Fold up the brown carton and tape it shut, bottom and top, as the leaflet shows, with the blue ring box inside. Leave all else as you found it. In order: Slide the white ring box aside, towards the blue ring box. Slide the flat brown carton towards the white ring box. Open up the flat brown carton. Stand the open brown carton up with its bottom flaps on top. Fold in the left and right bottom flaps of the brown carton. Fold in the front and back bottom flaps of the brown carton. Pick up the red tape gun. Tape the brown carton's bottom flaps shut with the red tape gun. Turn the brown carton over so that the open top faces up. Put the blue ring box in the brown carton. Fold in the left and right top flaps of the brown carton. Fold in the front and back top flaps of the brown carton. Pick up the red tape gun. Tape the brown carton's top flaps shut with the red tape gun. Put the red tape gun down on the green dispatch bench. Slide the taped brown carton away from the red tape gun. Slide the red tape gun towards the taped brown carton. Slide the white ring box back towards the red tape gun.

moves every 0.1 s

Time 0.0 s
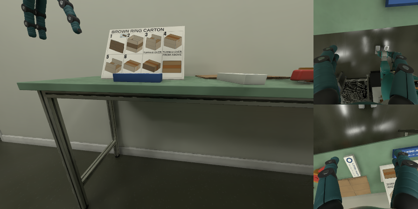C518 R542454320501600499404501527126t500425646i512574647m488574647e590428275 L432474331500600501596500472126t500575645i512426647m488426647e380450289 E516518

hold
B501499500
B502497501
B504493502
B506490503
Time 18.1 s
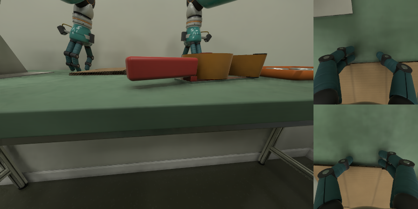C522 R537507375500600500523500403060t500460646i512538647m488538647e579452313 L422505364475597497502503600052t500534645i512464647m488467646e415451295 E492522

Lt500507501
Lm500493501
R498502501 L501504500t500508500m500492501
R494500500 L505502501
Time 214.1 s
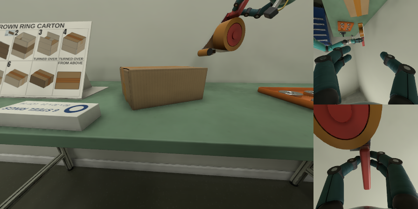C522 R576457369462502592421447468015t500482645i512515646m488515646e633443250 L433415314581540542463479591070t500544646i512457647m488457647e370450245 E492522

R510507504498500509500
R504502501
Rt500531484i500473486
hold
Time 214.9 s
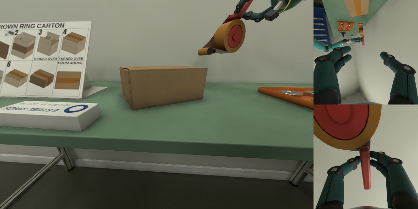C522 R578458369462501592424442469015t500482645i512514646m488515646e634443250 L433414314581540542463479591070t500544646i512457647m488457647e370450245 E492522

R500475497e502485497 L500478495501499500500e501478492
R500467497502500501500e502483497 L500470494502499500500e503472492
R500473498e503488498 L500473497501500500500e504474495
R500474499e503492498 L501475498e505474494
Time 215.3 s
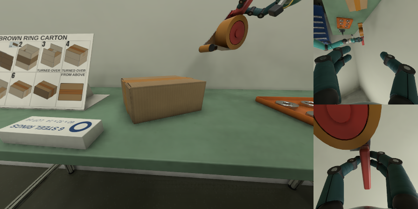C522 R578455367461499592425443468015t500482645i512514646m488515646e635448247 L433412310581539544463477590070t500544646i512457647m488457647e372450241 E492522

R501478499e503494498 L501480499e504476492
R500483499e502496500 L500485500500500500500e505480493
R499485500e501497501 L499485501500500500500e506479492
R499492502499500500500e499500502 L498491504499500500500e508481492
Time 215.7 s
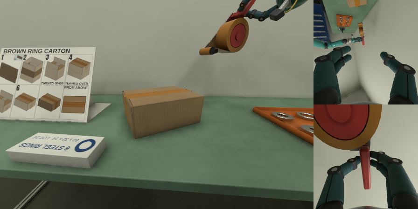C522 R578459366461498592425443467015t500482645i512514646m488515646e636458246 L433417309581539543463477590070t500544646i512457647m488457647e374452237 E492522

R499507505497500500500e497506505 L498504509497500500500e507491497
R499509505e498506504 L499507508
R498510502498500500500e499505504
hold
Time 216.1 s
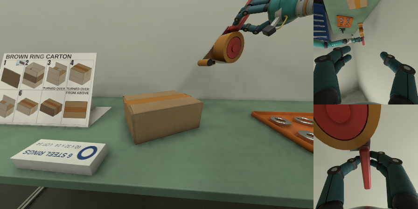C522 R578467367461501592425442469015t500482645i512514646m488515646e635464247 L433423313581540542463480591070t500544646i512457647m488457647e376454236 E492522

L500495496
R501494498
R500498500500500500500
R500499501499500500500
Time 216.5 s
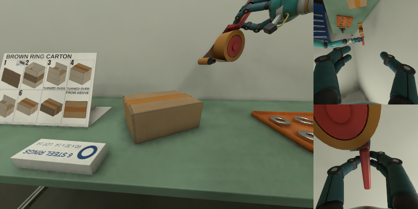C522 R578466367462501592424442469015t500482645i512514646m488515646e635464247 L433422312581540542463479591070t500544646i512457647m488457647e376453236 E492522

R500500502499499500500
R500500502498498500500
R500503503497498501500
R501503504497498501500
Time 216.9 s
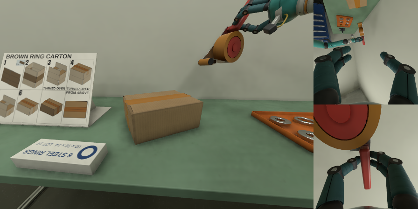C522 R578468369459505591425441469015t500482645i512514646m488515646e634462248 L433422312581540542463479591070t500544646i512457647m488457647e376453236 E492522

R501506505496497500500
R501506506495497500500
R501509506494496501500
R502514507492495500500e493489509
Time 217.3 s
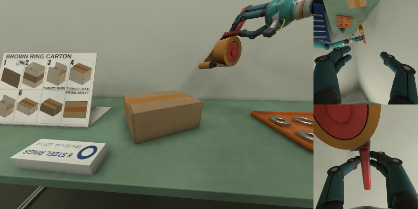C522 R578472372454512588427438470015t500482645i512514646m488515646e632458250 L433422312581540542463479591070t500544646i512457647m488457647e376453236 E492522

R503521509490494500500e493496511
R504530510486493499500e492504515
R506539509484493498500e493514516
R509547507484494498500e493522517
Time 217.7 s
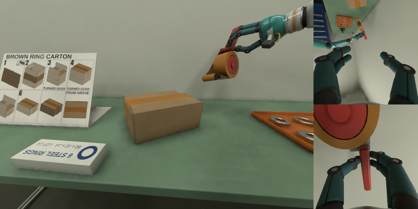C522 R580488375446531578428435476015t500482645i512514646m488515646e629460256 L433422312581540542463479591070t500544646i512457647m488457647e376453236 E492522

R512552505484495498500e493526516
R514549502485497498500t500531483i500474486m500475488e493524513
R515550498486498498500e493523510
R515542495488499498500e495519507
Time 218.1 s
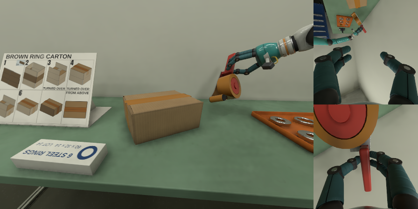C522 R587511375444549567427433487015t500482645i512514646m488515646e626471262 L433422312581540543463479590070t500544646i512457647m488457647e376454236 E492522

R513534494490500498500e497514504
R508524495493500499500
R504508498
hold
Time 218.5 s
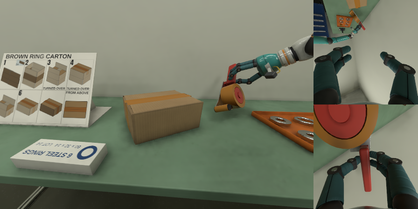C522 R590520374445555563426434492015t500482645i512514646m488515646e625476263 L433422312581540542463479591070t500544646i512457647m488457647e376453236 E492522

hold
hold
hold
R500499500499500500500
R495501497
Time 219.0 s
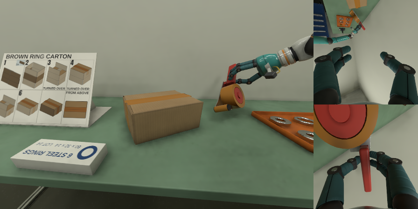C522 R590520374445555563425434493015t500482645i512514646m488515646e625476263 L433422312581540542463479591070t500544646i512457647m488457647e376453236 E492522

R478508490
R466515484497500499500
R469518480491497495500
R478516479487495492500
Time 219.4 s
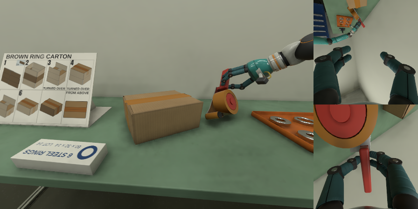C522 R579526368446561558423436495015t500482645i512514646m488514646e626473263 L433422312581540542463479591070t500544646i512457647m488457647e376453236 E492522

R482515477485495491500
R483514474484495490500
R483514473485496488500t500532482
R484514473485496488500
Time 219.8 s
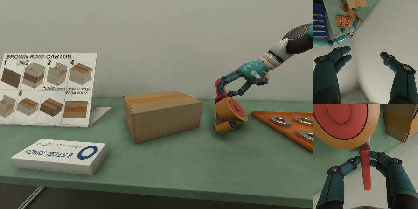C522 R572532358452577542415447501015t500482645i512514646m488515646e623466266 L433422312581540542463479591070t500544646i512457647m488457647e376453236 E492522

R486514473486497488500
R488515473486498487500
R491515474487498486500
R494516475488498486500
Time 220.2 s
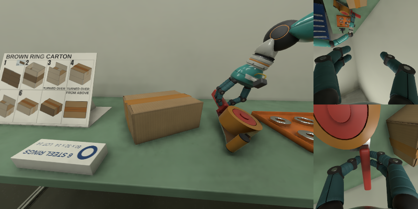C522 R567540344471593520405469508015t500482645i512514646m488515646e619463270 L433422312581540542463479591070t500544646i512457647m488457647e376453236 E492522

R497516475489499485500
R500516477489500485500
R503516478489501485500
R505514482491501486500
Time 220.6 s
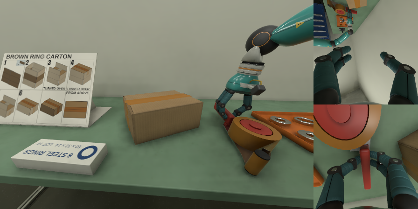C522 R567547334493600504401493511015t500482645i512514646m488515646e613462275 L433422312581540542463479591070t500544646i512457647m488457647e376453236 E492522

R503506491496500492500
R501501497
hold
hold
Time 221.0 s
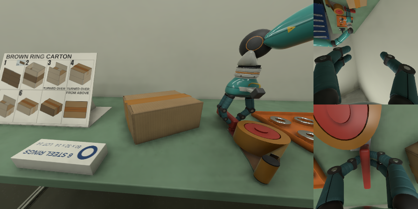C522 R568549331500600500401500511015t500482645i512514646m488515646e611462276 L433422312581540542463479591070t500544646i512457647m488457647e376453236 E492522

L517518497502503508500t500506500i500494500m500494500
L534536493505507517500t500514500i500486500m500486500
L540543492506509520500t500520500i500479500m500478500
L540542492505510520500t500526500i500476500m500475500
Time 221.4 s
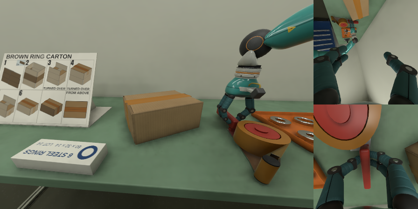C522 R568549331500600500401500511015t500482645i512514646m488515646e611462276 L445435310575553539476467591095t500556646i512445647m488445647e377455237 E492522

L539542491505509520500t500518500i500485500m500485500
L539541491506509520500t500510499i500490499m500490499
L540542491506509519500t500504499
Ri500474487 L540542491505509519500t500501500i500497500
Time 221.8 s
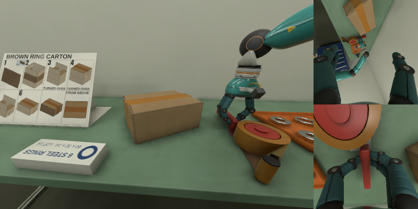C522 R568549331500600500401500511015t500482645i512514646m488515646e611462276 L462455306561571535500456590126t500575646i512427647m488427646e381456244 E492522

L540542491505509520500
L540542492506509520500
L539542492506509520500
L539542491506509519500
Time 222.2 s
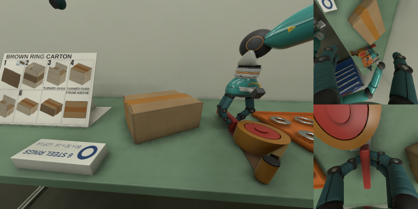C522 R568549331500600500401500511015t500482645i512514646m488515646e611462276 L479474302542584534527453584126t500575646i512426647m488426646e391455255 E492522

L540543492506509519500
L539543493505509520500
L536545497506510522500
L533546501507511524500
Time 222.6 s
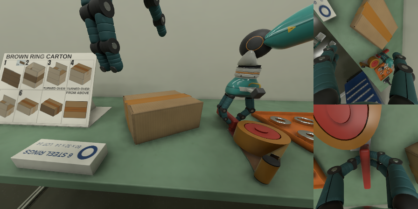C522 R568549331500600500401500511015t500482645i512514646m488515646e611462276 L495494300519591537552458574126t500575646i512426647m488426646e411455268 E492522

L531548505508512526500
L530549508508513527500
L529550510508513528500
L527549511509512527500
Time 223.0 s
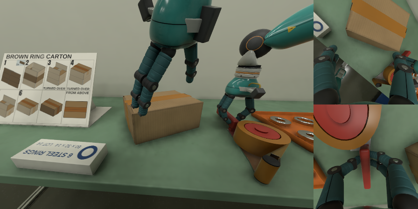C522 R568549331500600500401500511015t500482645i512514646m488515646e611462276 L508515303490588547579478558126t500575646i512426647m488426646e439457276 E492522

L523550511508512525500
L518551511507510521500
L508554514504506512500
L500552515501502504500
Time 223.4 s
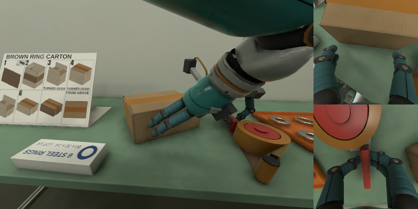C522 R568549331500600500401500511015t500482645i512514646m488515646e611462276 L515538309472576558590500545126t500575646i512426647m488426646e462467275 E492522

L497533510
Ri500475488 L498512503
hold
hold
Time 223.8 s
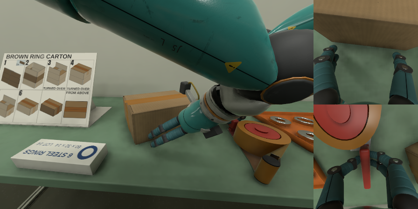C522 R568549331500600500401500511015t500482645i512514646m488515646e611462276 L515546312471576558590500544126t500575646i512426647m488426646e463472275 E492522

L497500508
L493500516
L486500522500504500500
L482500525500508500500
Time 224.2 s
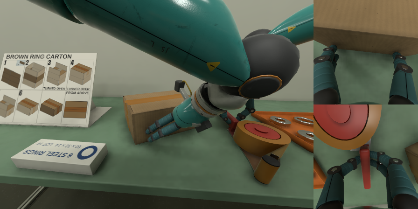C522 R568549331500600500401500511015t500482645i512514646m488515646e611462276 L512546317473577558591500542126t500575646i512425647m488426646e459472276 E492522

L481500526500509500500
L482500524500509500500i500501500
L484500523500509500500
L485500523500509499500t500500499
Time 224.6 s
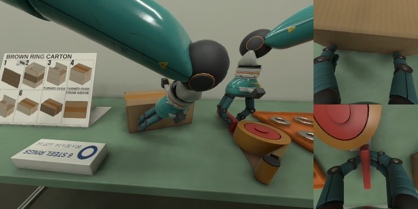C522 R568549331500600500401500511015t500482645i512514646m488515646e611462276 L505546328481577561596500529126t500575646i512425646m488426646e449470277 E492522

L486500523500509499500i500502500
L486500524501510500500i500502501
L487500525501510500500i500503501
L488500525500509500500
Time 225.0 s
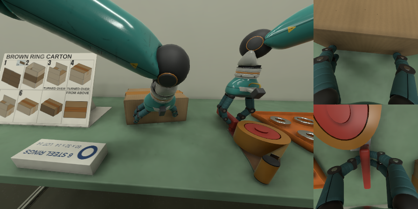C522 R568549331500600500401500511015t500482645i512514646m488515646e611462276 L499546338490576564599500516126t500575645i512425646m488426646e441469277 E492522

L490500525500509500500
L491500526500509500500t500499501i500503502e491498499
L494500526500508499500
L496500523500505499500
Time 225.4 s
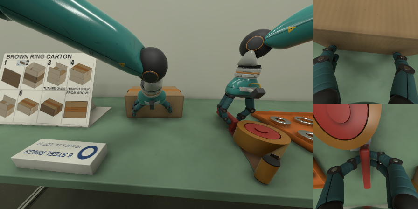C522 R568549331500600500401500511015t500482645i512514646m488515646e611462276 L496546347497577564600500504126t500576645i512425646m488426646e438469277 E492522

L498500506i500504501
L499500489i500504501
L500500488i500501500
L500500495i500498499
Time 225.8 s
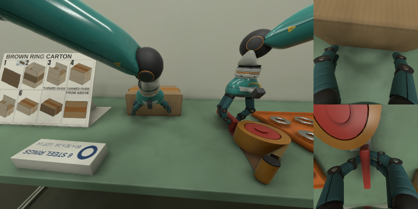C522 R568549331500600500401500511015t500482645i512514646m488515646e611462276 L495546347500577564600499501126t500575646i512429648m488426646e436469277 E492522

hold
Li500498499
R499500500500499499500 L500499498t500496500i500503500m500505501
R494500500500492499500 L498493490498495498500t500488500i500512500m500513500
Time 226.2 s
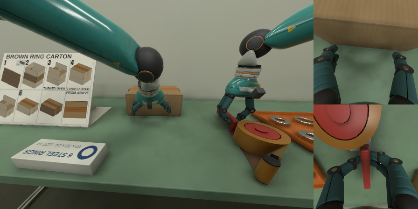C522 R568549331500600500401500510015t500482645i512514646m488515646e611462276 L495546347500577564600499501126t500574646i512427647m488427646e436469277 E492522

R488500500501485500500 L496487481496489496500i500512500
R486499500501482500500 L494484477495487496500t500490499i500511499m500511499
R487499499500481500500 L492484477494487496500t500493500i500503500m500504500
R487499498501481500500 L490486479494487495500t500494500i500504500m500505500
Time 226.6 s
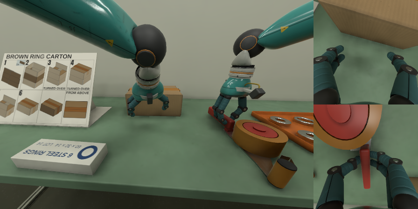C522 R563549331500600500401500485015t500482645i512514646m488515646e609463278 L492540337494581558598494519102t500560646i512441647m488441646e432464276 E492522

R487499496501482499500 L489488480494487495500t500502501i500504501m500504501
R488499494500482499500 L487490482494487496500t500490502i500514501m500514501
R488499493500481500500e496496502 L485492484495486496500t500499500i500502500m500501500
R489499493501481500500 L484494486495486495500t500492500i500505500m500506500
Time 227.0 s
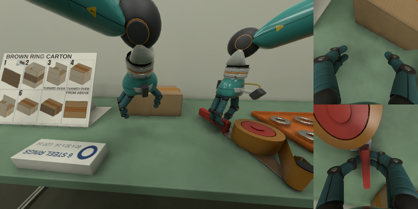C522 R557549328500600500409500458015t500482645i512515646m488515646e607462279 L486535329489586550591489540087t500554647i512450648m488450647e427460275 E492522

R489499492501482500500 L484494487494487495500t500503498i500495499m500495499
R489500490500482499500t500533481i500475489 L482495487494487496500
R490500490500481499500 L481495487495487496500e485493494
R490499490500481500500 L481495487495487495500
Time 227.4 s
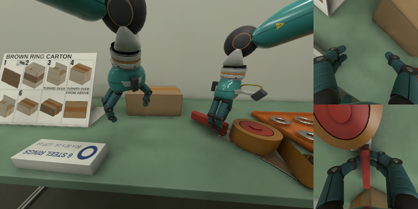C522 R553549325500600501422500437015t500482645i512515646m488515646e606462280 L480533324487590541582487556093t500556646i512446647m488446647e420458272 E492522

R490499490500482500500 L481494488495487495500
R491500489501482500500 L480495487494487495500
R492500489501481500500 L480495487494487496500
R493499490501481499500 L480495487494487496500
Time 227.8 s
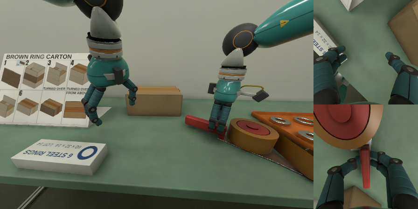C522 R548549320499600501446500416015t500482645i512515646m488515646e606462280 L470531317486594530566486574095t500557645i512445647m488445646e412457269 E492522

R493499489500481499500 L480495487494487495500
R493499489500482500500 L480495487495487495500
R494500490500482500500 L480495487495487496500
R495500489501481500500 L480495487494487496500
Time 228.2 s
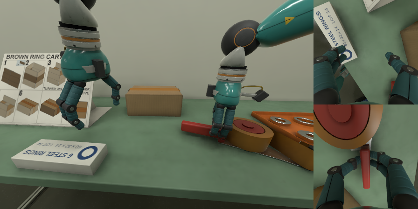C522 R546549315500600500471500404015t500482645i512515646m488515646e606462280 L461529311488597520549488586095t500557645i512445647m488445646e403456264 E492522

R496500489501481500500 L480495487494487495500
R496499489500482500500 L480495487495487495500
R496499489500482500500e500496500 L480495487495487495500
R497500489501482500500e500496500 L480495488494487495500
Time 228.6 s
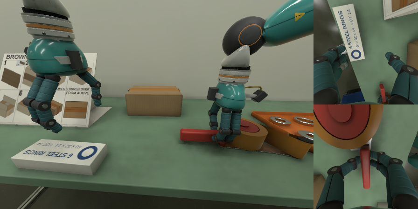C522 R544549310499600500499500400015t500482645i512515646m488515646e606461280 L452526305493599510530492595095t500557645i512445647m488445646e395455258 E492522

R497501489501482500500e501498499 L480495488494487495500
R498501489500481500500 L480495487495487496500
R499501490500483500500 L482496488495488496500
R499501493500490500500 L489498493497493497500
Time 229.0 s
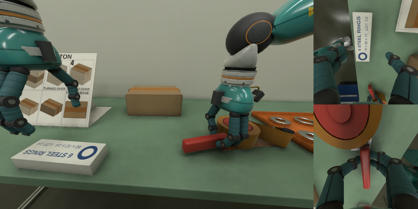C522 R543549306499600500526500403015t500482645i512515646m488515646e607461279 L444524299499600501511499599095t500557645i512445647m488445646e387455251 E492522

L496499498
hold
hold
R500502500t500525487i500481492m500481492 L500518499e501505503
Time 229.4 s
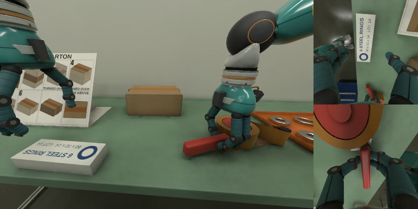C522 R543549305500600500529500404015t500482645i512515646m488515646e607461279 L443524299500600501509499600095t500557645i512445647m488445646e386455250 E492522

Rt500509497i500493498m500493498 L500536497e501513505
Rt500499500i500501500m500501500 L500542496
Rt500498500i500502500m500502500 L500538498500500500500
Rt500497500i500503500m500503500 L500533499
